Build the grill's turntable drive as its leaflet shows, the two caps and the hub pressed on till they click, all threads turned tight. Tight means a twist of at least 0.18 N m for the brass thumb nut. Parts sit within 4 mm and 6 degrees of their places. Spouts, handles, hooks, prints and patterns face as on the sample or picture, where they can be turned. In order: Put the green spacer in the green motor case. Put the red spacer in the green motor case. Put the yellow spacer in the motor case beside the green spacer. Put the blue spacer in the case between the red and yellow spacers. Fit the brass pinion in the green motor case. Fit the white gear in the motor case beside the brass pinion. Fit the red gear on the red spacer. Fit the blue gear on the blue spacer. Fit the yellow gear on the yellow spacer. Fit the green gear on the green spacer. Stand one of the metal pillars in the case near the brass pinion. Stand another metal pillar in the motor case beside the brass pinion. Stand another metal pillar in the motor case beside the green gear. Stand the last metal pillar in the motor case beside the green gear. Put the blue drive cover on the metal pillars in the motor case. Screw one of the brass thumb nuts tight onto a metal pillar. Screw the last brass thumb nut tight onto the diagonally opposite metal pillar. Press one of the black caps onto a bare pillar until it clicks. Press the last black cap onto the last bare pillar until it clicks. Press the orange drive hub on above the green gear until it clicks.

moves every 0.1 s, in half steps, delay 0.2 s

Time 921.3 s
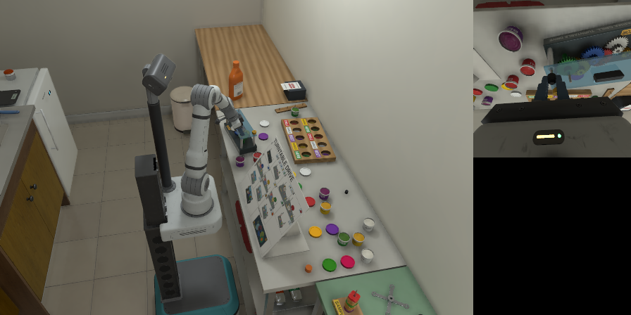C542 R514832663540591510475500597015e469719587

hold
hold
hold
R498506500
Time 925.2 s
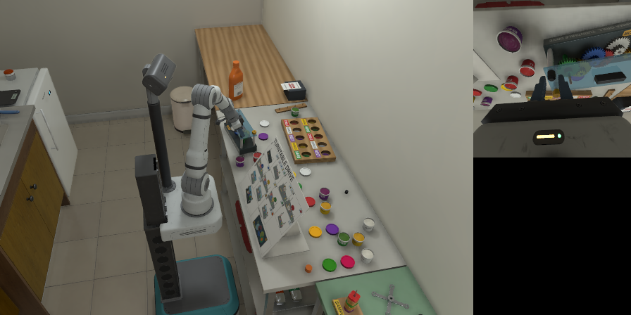C542 R514831663540591510475500597024e469720587

R616434496500502498500
R629442487500502498500
R633450481
R634460468500502496500
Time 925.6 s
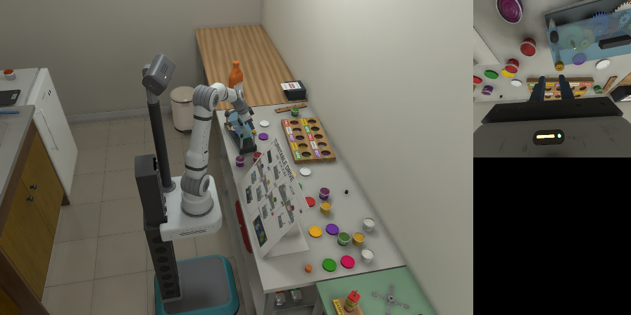C542 R531817663541591510476500597027e473718583

R635470460500502496500
R635482454
R634490450502502496500
R630500443
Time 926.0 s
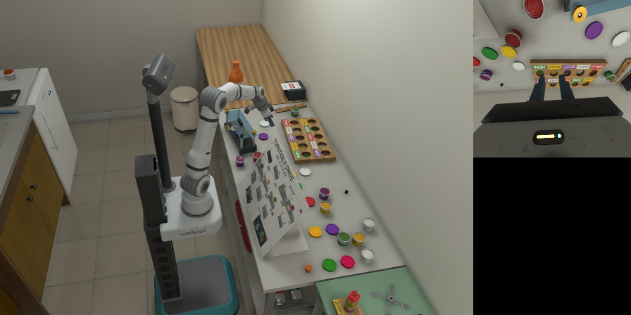C542 R557809657542590509477500597027e481720582

R627508437500502496500
R625516433500504496500
R622522429
R618528426
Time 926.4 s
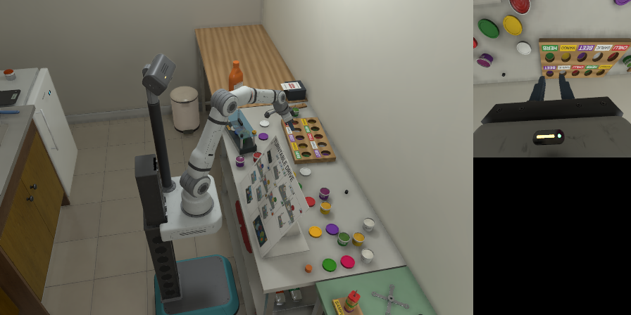C542 R583809646543590510478500598027e493724582

R614534422500502498500
R610542420500502496500
R605546419500502496500
R601552415500502496500
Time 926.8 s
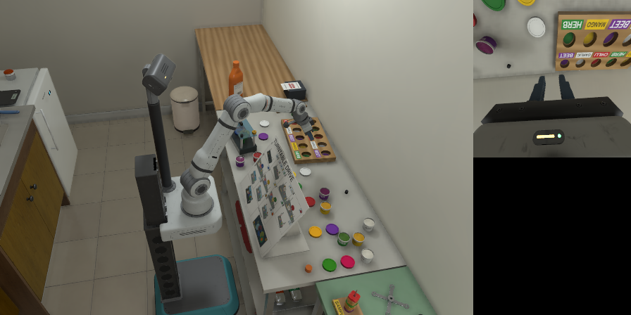C542 R607814632544589509480500598027e507730580

R599556413
R593564414502502498500
R587568412502502496500
R581574411500504496500
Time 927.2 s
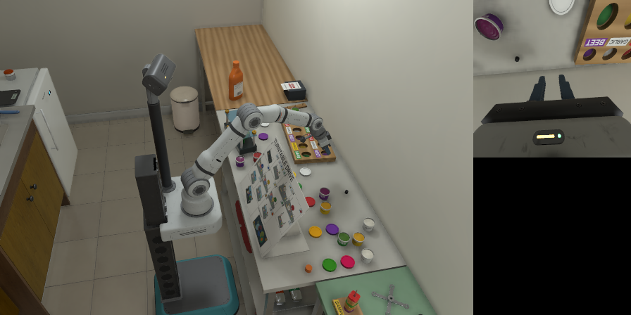C542 R628825615546589509481500598027e521739576

R575576409
R565578414500502498500
R552574423
R533556445500502498500
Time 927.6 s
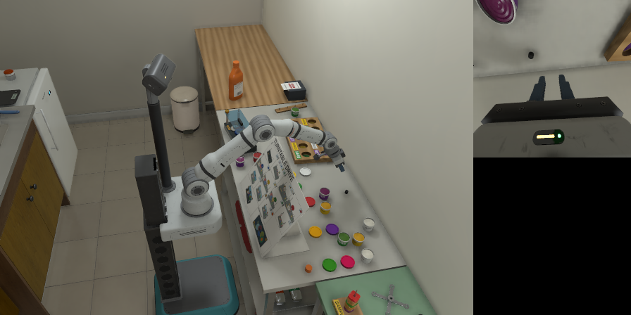C542 R645839597547588508483500598027e534750570

R519534466
R507516485
R501506494500500498500
hold
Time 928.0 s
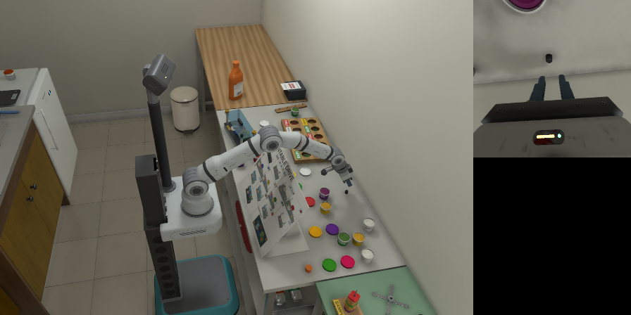C542 R652851585548588508484500599027e541759565

hold
hold
hold
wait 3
R500506500
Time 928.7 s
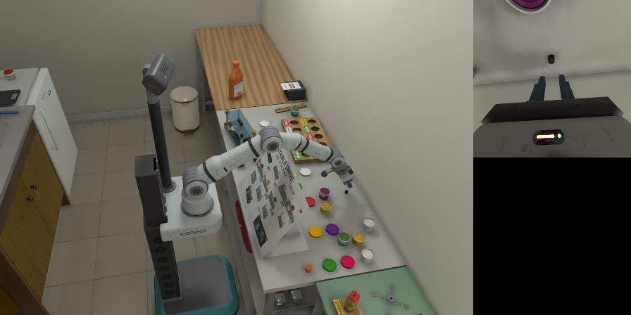C542 R653852585548587508484500599027e542760565

R500518500
R500534500
R500542500
R500546500
R498544500
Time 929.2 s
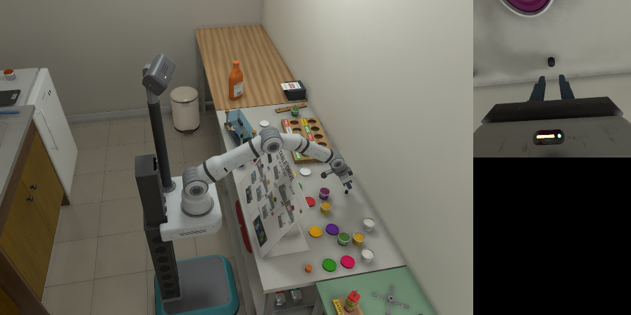C542 R653855585548587508484500599027e543761565

R498534500
R498524500
hold
R500504498
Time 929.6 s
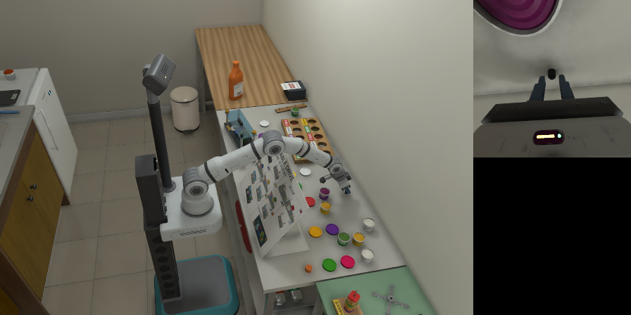C542 R653864585548587508484500599027e545765566

hold
R500500500500500500480
hold
hold
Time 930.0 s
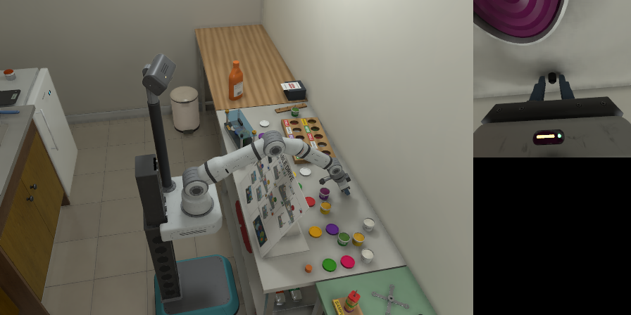C542 R653866584548587508484500599027e545766566

R500498500
hold
hold
hold
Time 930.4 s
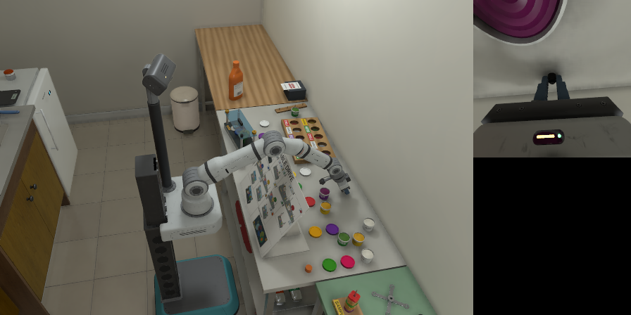C542 R653866585548587508483500599015e545766566

hold
R498482500
R496462502
R481430516
R465410533500498500500
R443400557
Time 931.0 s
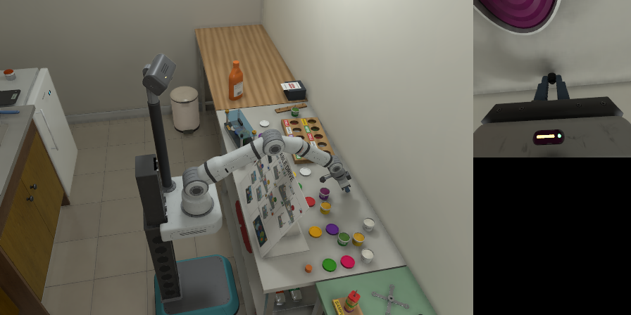C542 R652861585549587508484500599015e544764566

R426410575500496502500
R413428586
R407440590
R404448595500498500500
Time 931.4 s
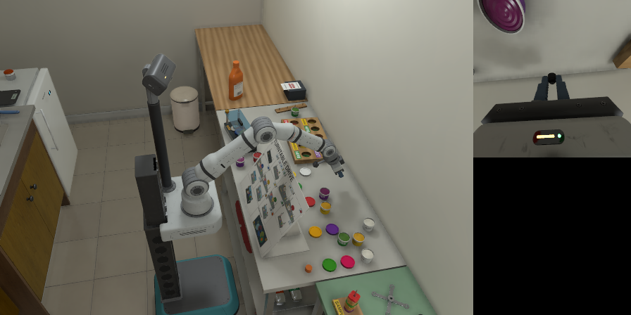C542 R640842597548587509482500598015e534750569

R402454597500496500500
R402462599
R402468599
R400470599500498502500
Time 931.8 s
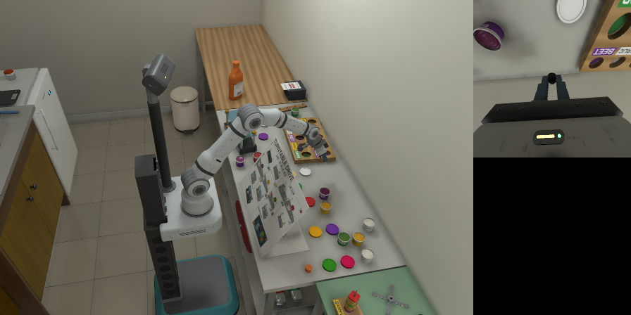C542 R621832616548587509480501598015e520738576

R398472599500496502500
R398476601
R400480601502496500500
R400482601
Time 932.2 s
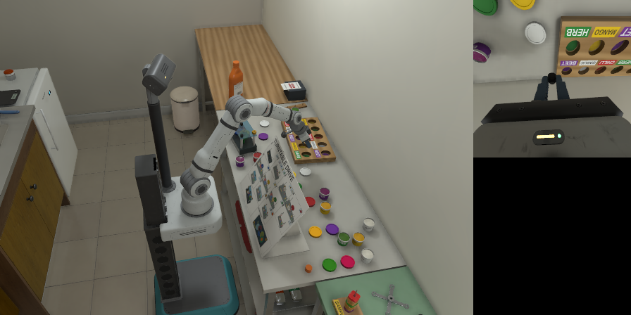C542 R601826635548587510478501598015e507731582

R398484599500496500500
R398486601
R398488601500496502500
R398490601
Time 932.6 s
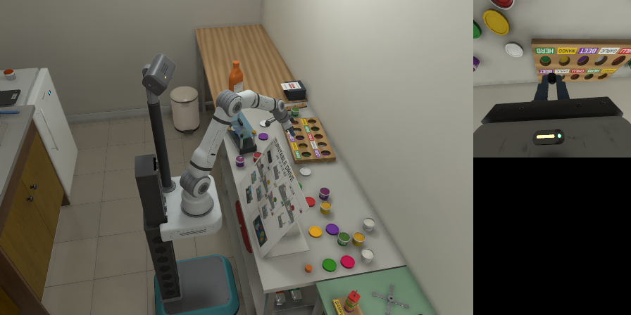C542 R581823656548587511476501597015e497728589

R398492601
R398494601500496500500
R398494601
R398496601
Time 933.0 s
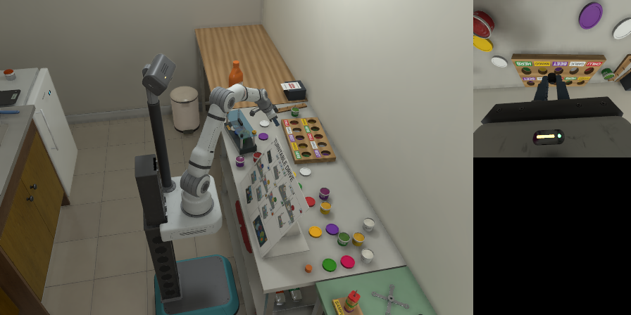C542 R561821676548587512475501597015e489729597

R398498601502498502500
R398502601502496502500
R398502601
R398504599500496500500
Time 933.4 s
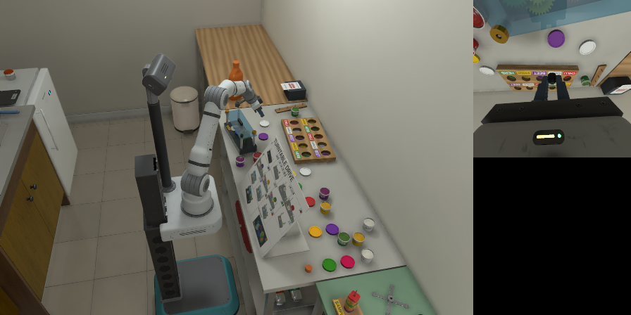C542 R541820696547587513473500596015e481733607

R398508601
R406514594500496500500
R415518586
R439518561
